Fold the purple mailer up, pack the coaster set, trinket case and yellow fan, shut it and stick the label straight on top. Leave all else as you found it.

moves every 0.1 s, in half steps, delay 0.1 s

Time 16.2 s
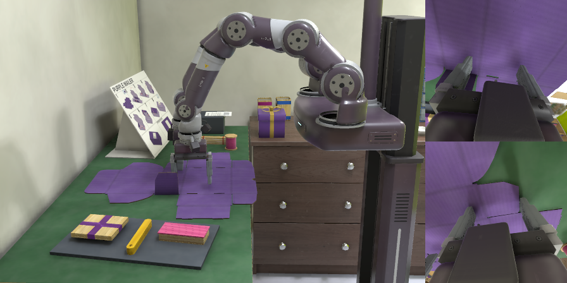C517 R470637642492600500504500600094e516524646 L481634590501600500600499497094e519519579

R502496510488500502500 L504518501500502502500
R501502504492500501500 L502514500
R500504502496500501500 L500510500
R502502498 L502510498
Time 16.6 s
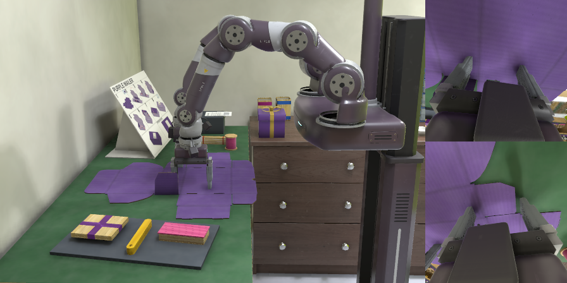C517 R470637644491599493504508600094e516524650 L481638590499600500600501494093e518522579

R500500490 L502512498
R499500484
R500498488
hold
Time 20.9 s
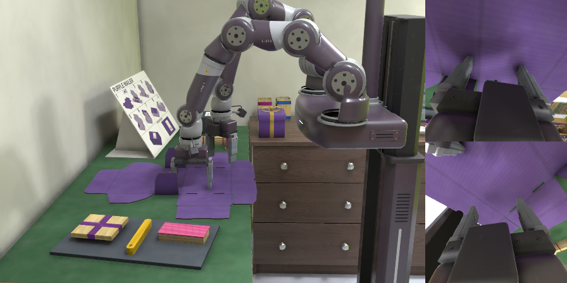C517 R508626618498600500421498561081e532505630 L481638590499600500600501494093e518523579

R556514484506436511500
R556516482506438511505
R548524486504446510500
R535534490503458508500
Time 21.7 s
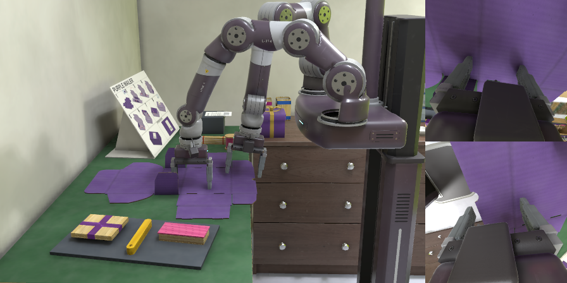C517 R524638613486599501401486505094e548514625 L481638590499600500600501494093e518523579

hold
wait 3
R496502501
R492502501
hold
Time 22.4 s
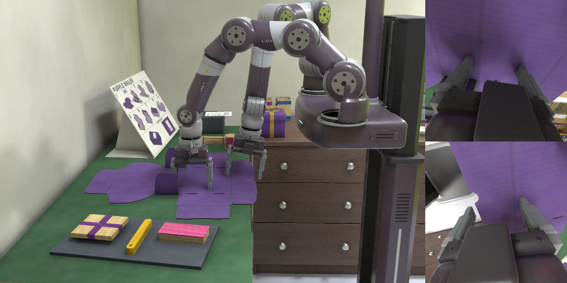C517 R524638613486599501401486505094e548515625 L481638590499600500600501494093e518523579

hold
hold
R494500501
R492500499
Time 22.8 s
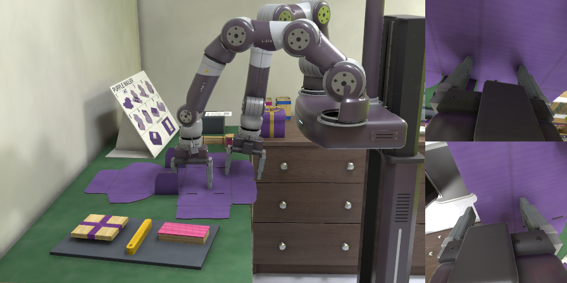C517 R523638613486599501401486505094e548515625 L481638590499600500600501494093e518523579

R490502500
R488502502
R488500502
R488500500
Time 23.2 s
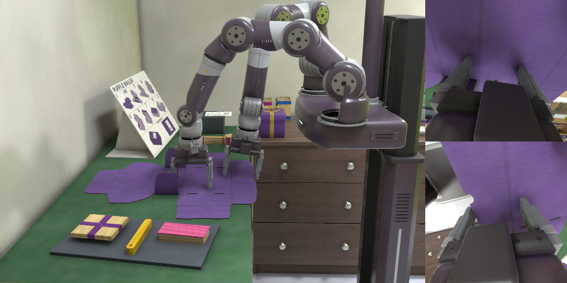C517 R522639614486599501401486505094e546516625 L481638590499600500600501494093e518523579

R498500500
hold
hold
hold
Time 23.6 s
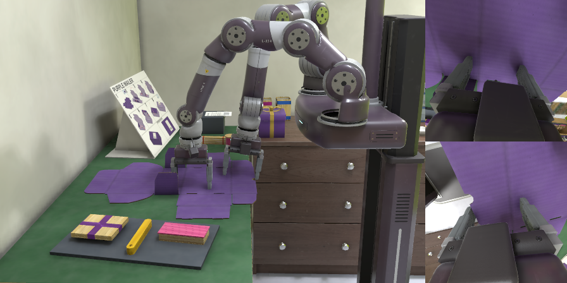C517 R522639614486599501401486505094e546516625 L481638590499600500600501494094e518523579

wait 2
R494498499
R490496500
R488486500
R487474498
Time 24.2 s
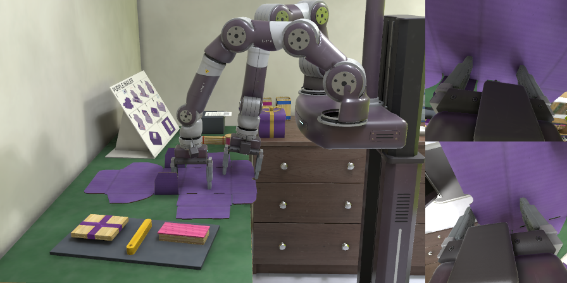C517 R521638614486599501401486505094e545515625 L481638590499600500600501495094e518523579

R482464499 L502526500500500498500
R475456498
R463450498
R451448498 L504524497
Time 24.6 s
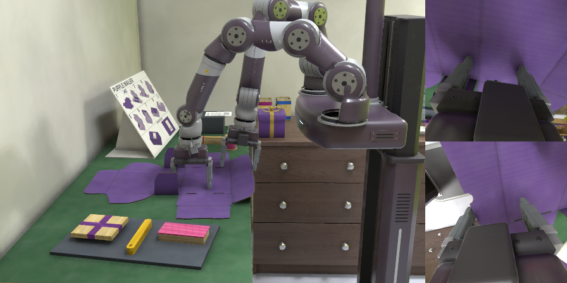C517 R518628614487599501401487504094e543506625 L481638590499600500600501495094e518523579

R439454498
R431462498498500502500
R425474499 L504526499
R425482501
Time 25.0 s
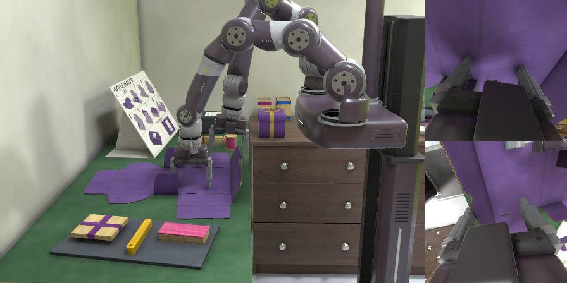C517 R508621614487599501401487504094e538500626 L481638590499600500600501495094e518523579

R431494500
R437506501
R445516501498502500500 L504524497
R456522502
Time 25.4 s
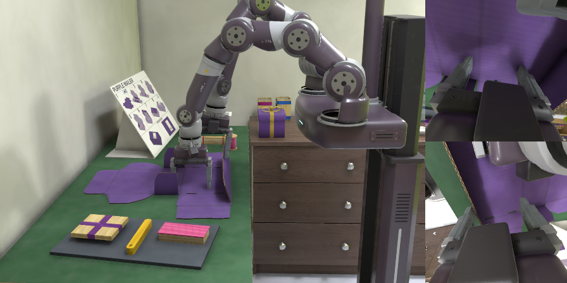C517 R494621615487599501401487505094e531504628 L481638590499600500600501495094e518523579

R474516500
hold
R496502501
hold
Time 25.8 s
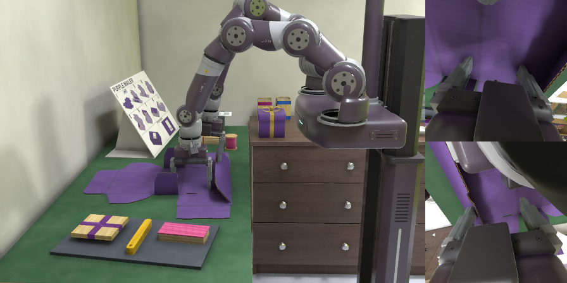C517 R491623615487599500401487505094e529506628 L481638590499600500600501495094e518523579

R500496502500500502495
R517466513500502502500
R535438528500506500479
R559452549500512498500
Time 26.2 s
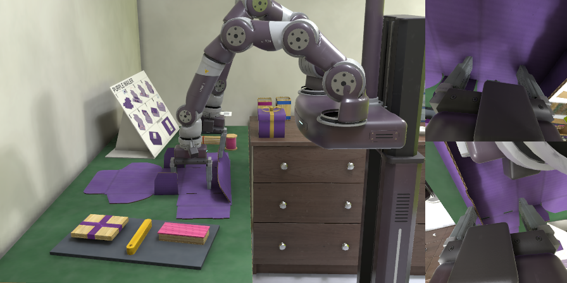C517 R495616618486599500401486507069e534499631 L481638590499600500600501495094e518523579

R578484562499518494478
R585502571499524494500
R587504572499524494479
R587504572499524494500
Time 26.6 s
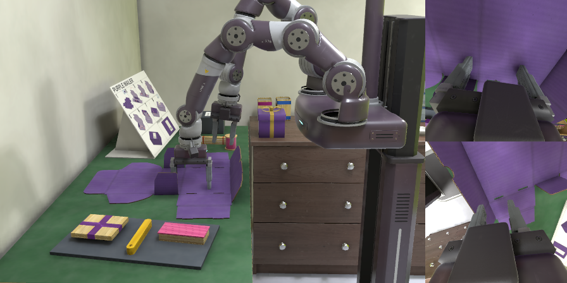C517 R512614631488599500403489522025e541492638 L481638590499600500600501495094e518523579

R587506572499524492482
R589508572501526492500
R584514567501526494495
R561544546499526496500
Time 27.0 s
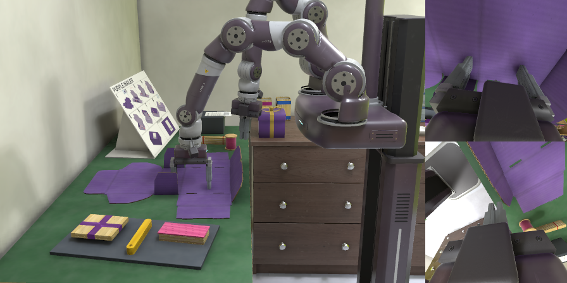C517 R529616644492600501407492537000e547491646 L481638590499600500600501495094e518523579

R535578525499528496500
R514598510499530496500
R502596502500528498500
R480542499500522500500
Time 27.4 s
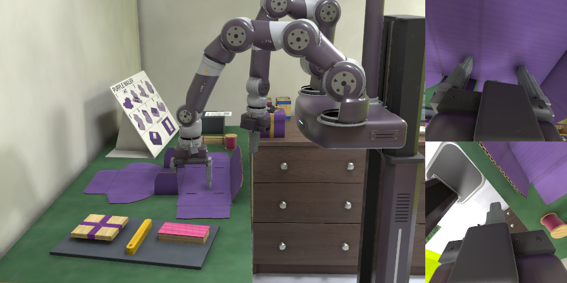C517 R535632649495600500417495555000e551504650 L481638590499600500600501495094e518523579

R455482500500516500500
R437460499500518500500
R433472497500522500500
R424488495498532500500
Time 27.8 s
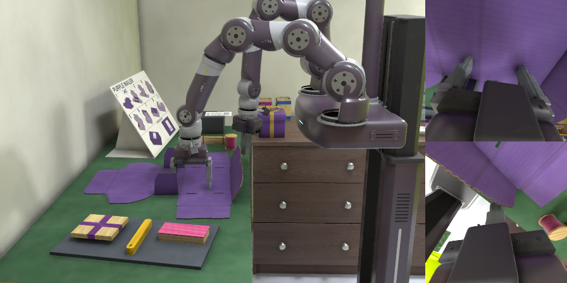C517 R524630649495600501427495568000e541505650 L481638590499600500600501495094e518523579

R421500491498542500500
R422510483496548501500
R430510473496550501500
R447502454498548500500
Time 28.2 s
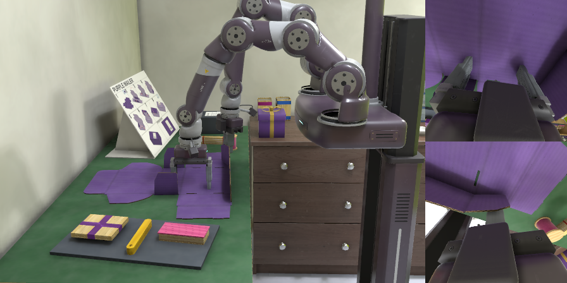C517 R511630647494600501449496586000e532505649 L481638590499600500600501495094e518523579

R463496437498550500500
R465498425496550501500
R469502424496548501500
R497506434496542501500
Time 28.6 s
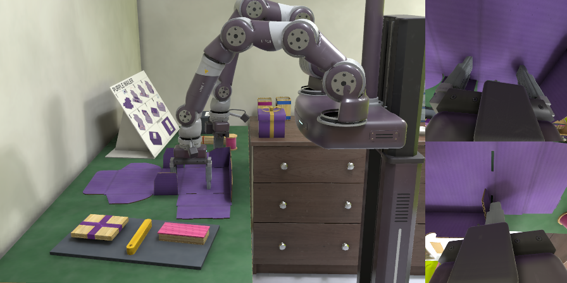C517 R502630633495600501488498599000e530509639 L481638590499600500600501495094e518523579

R529512446498534500500
R545516456498522500500
R542512462498506500500
R524472476499482496500
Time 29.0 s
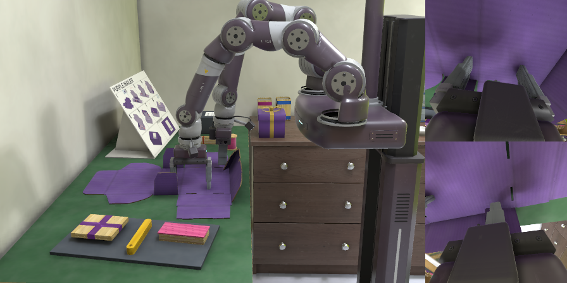C517 R508632623495600502504499600000e532510632 L481638590499600500600501495094e518523579

R504430489499462492514
R487428496500446490500
R474452500501440492530
R464478502501436496500
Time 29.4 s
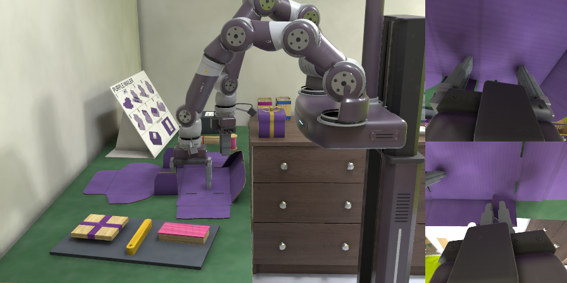C517 R508620621499600501470499595033e537501633 L481638590499600500600501495094e518523579

R460496503500436498518
R462510502500438498500
R462516502500438500514
R466522504500438500500
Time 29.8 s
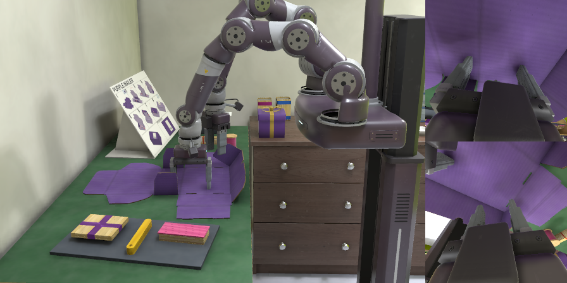C517 R501620622500600501435500576064e534503634 L481638590499600500600501495094e518523579

R472528505500436500510
R481538505500436502500
R485544507500438502509
R487548506500438500500
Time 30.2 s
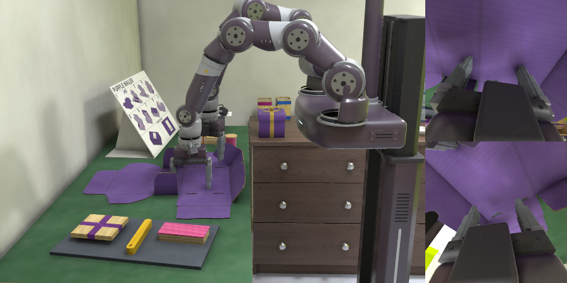C517 R495628623500600500406499533084e528511634 L481638590499600500600501495094e518523579

R489550506500440500500
R494540503500462502500
R498528500500484502500
R500518500
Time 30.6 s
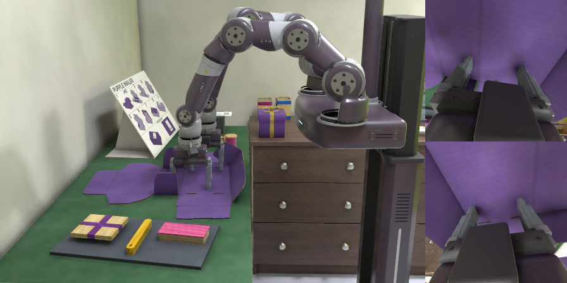C517 R494636624499600501400499504084e525517633 L481638590499600500600501495094e518523579

R498514500
R498514500
R498514498
R498516498
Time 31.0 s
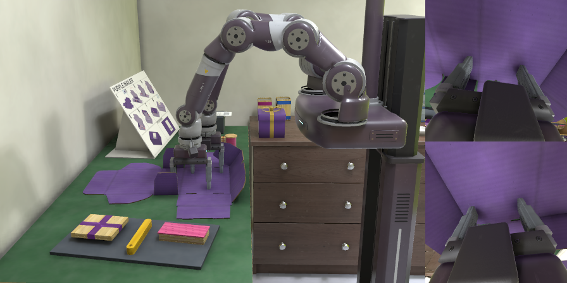C517 R494638624500600500400500504084e523519633 L481638590499600500600501495094e518523579

hold
L506526499
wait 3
R498518500
hold
hold
L501472492500500498500
L509442484500498498474
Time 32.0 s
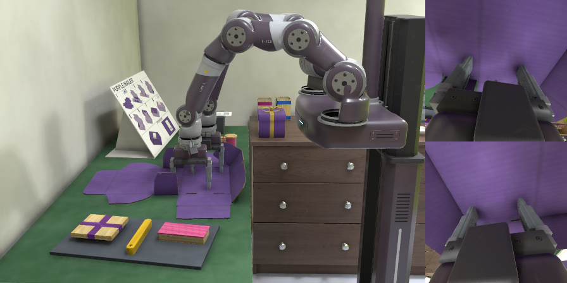C517 R494638624500600500400500504084e524519633 L482636589500600500600500495094e518522579

L520426472500486500500
L542434460500474500460
L555444454500466500469
L561456451500462498460
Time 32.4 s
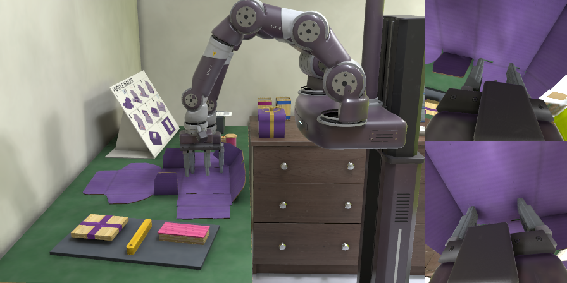C517 R494638624500600500400500504084e524519633 L489622582499600500599501511036e526507573

L567464450500460498500
L571468451500464498492
L579476454500476500500
L588486455498486500500
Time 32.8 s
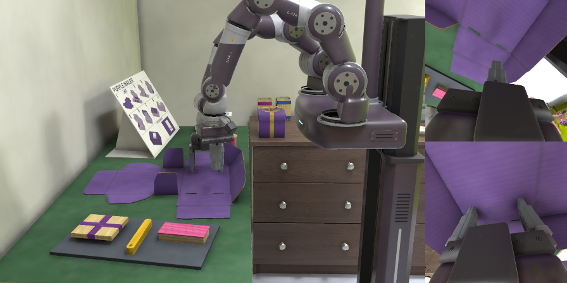C517 R494638624500600500400500504084e524519633 L501616573499600501594501533000e534499568

L591496460498494502500
L595502461498500502500
L591510464500502502500
L584520467500498502500
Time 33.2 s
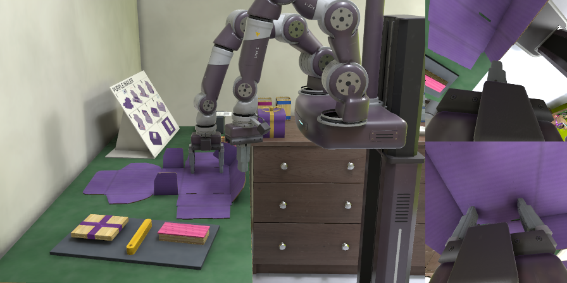C517 R494638624500600500400500504084e524519633 L521615564496600500593504536000e544493563

L557550478500490500500
L527580491500480500500
L508596499502476500500
L498588500502474500500
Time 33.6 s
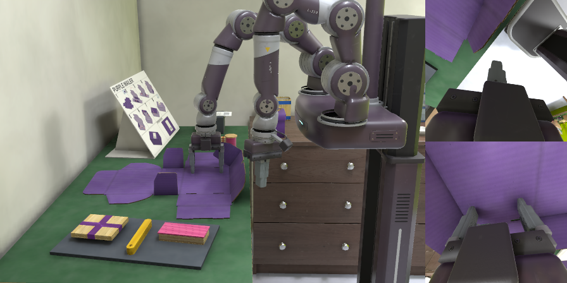C517 R494638624500600500400500504084e523519633 L531628560495600500590505544000e543499560

L476534502500480500500
L454478504500484500500
L438460507500482500500e513466504
L430472506502476500500
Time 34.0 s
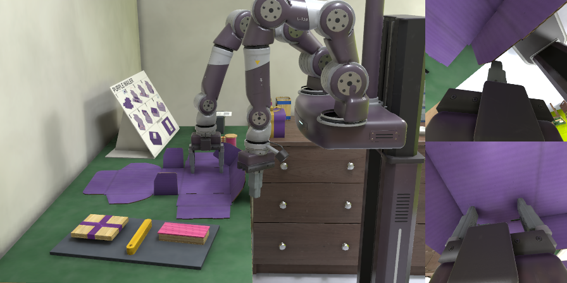C517 R494638624500600500400500504084e524519633 L523631561495600500581504558000e536505561

L422488509502468500500
L421500512502460500500
L440506514502464500500
L460506515502474500500
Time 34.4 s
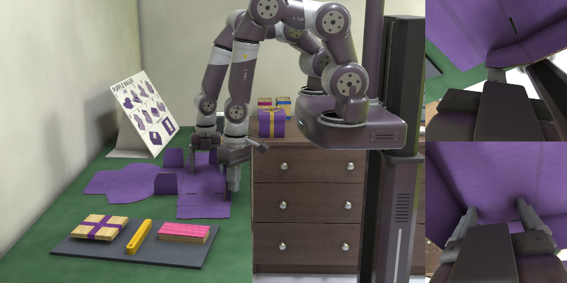C517 R494638624500600500400500504084e524519633 L510629563495600500566503575000e534505561

L470504515502478502500
L474504515500478500500
L473502521500474500500
L475498543502464500500
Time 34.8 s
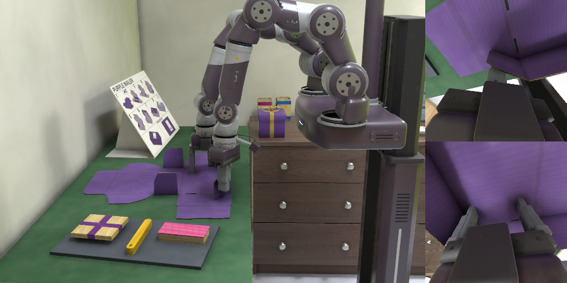C517 R494638624500600500400500504084e524519633 L503630567495600500550502587000e530508564

L474496563502454500500
L472498572502452500500
L482504570502454502500
L514510558502460502500
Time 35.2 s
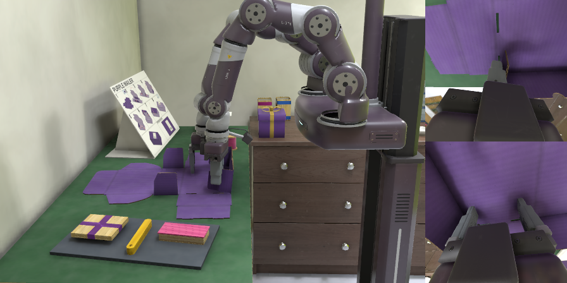C517 R494638624500600500400500504084e524519633 L499629579495600500522501597000e529509571

L541514548502470500500
L549516538502484500500
L537504528
L517476515
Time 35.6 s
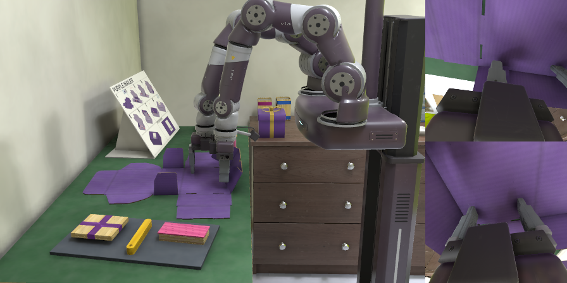C517 R494638624500600500400500504084e524519633 L506632588494600500504501600000e532510579

L503450506
L496440501502502498511
L483440495500516498500
L468444489499532496516
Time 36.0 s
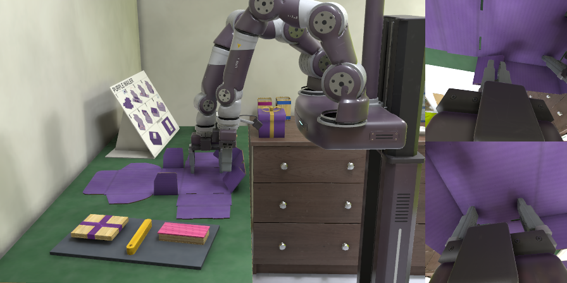C517 R494638624500600500400500504084e524519633 L507620589494600500509500600011e538501578

L455460483499548496500
L446478481499558496516
L443492477497564496500
L441496478497566496515
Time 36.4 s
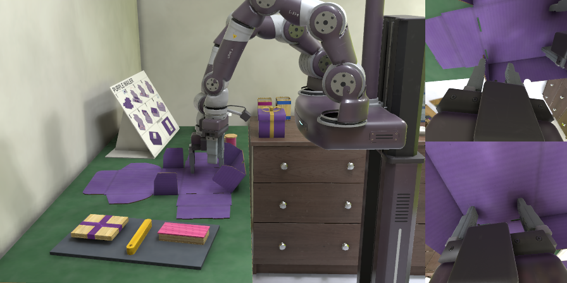C517 R494638624500600500400500504084e524519633 L498614586497600501541500591043e537499574

L439498478498566498500
L440500480498564500513
L438504480496562503500
L434508481497564505511
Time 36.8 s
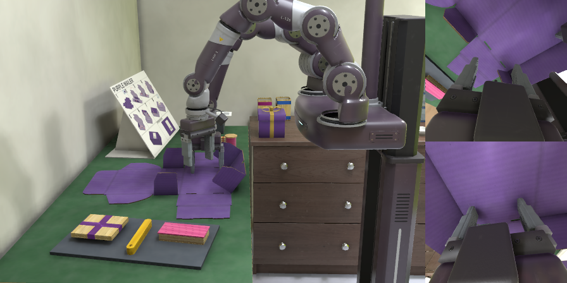C517 R494638624500600500400500504084e524519633 L484614581498600500582501557071e529505571

L432514483497564505500
L431518486497564507512
L429520488497564509500
L431518488498560511500
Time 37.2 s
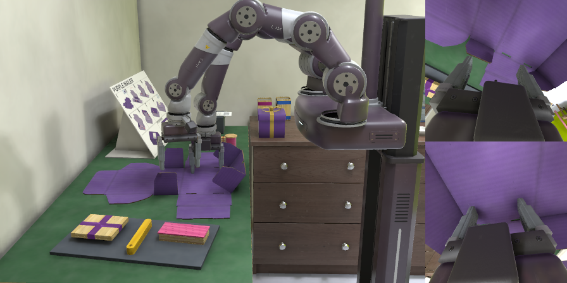C517 R494638624500600500400500504084e524519633 L469617578495600500599505513094e521513570

L454512492499540508500
L481504497
hold
hold
